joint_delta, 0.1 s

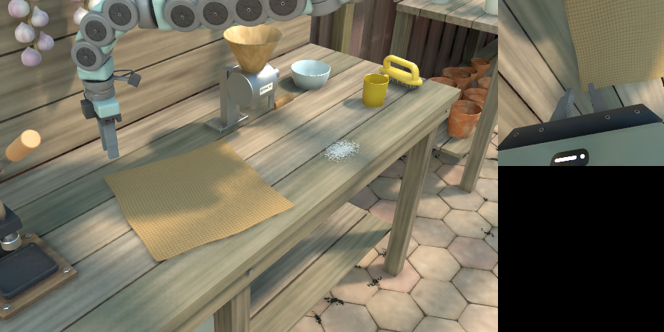R joints 19 23 18 3 12 -28 -37, 550 -461 76, 0 0 -100, 30 95 0, 32. Torso joints 439. Base. Camera 1104 476 740, -62 -55 -57, -67 75 0

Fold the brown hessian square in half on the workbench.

R503500497498499503501500 B500500500
